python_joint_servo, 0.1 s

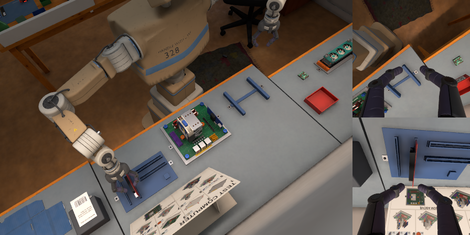R joints 119 88 -115 99 -73 -5 19, 367 -569 907, 33 -4 -94, 15 99 1, 28, tips 0 -23 146, 0 22 146. L joints 139 51 -124 127 -77 25 26, 311 334 991, 0 0 -100, 70 71 0, 37, tips 0 27 146, 0 -27 146. Torso joints 471. Base. Camera 696 -502 1866, -39 26 -88, 68 73 -8
right.servo_j([2.082, 1.537, -2.013, 1.734, -1.279, -0.087, 0.336])
right.gripper.move(0.028)
right.move_thumb(0.000, -0.023, 0.146)
right.move_index(0.000, 0.022, 0.146)
left.servo_j([2.418, 0.890, -2.160, 2.223, -1.346, 0.435, 0.453])
left.gripper.move(0.037)
left.move_thumb(0.000, 0.027, 0.146)
left.move_index(0.000, -0.027, 0.146)
torso.move(0.471)
base.move(0.000, 0.000, 0.000)

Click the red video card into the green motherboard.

right.servo_j([2.056, 1.542, -2.027, 1.732, -1.234, -0.109, 0.345])
right.gripper.move(0.029)
right.move_thumb(0.000, -0.022, 0.146)
right.move_index(0.000, 0.023, 0.146)
left.move_thumb(0.000, 0.027, 0.145)
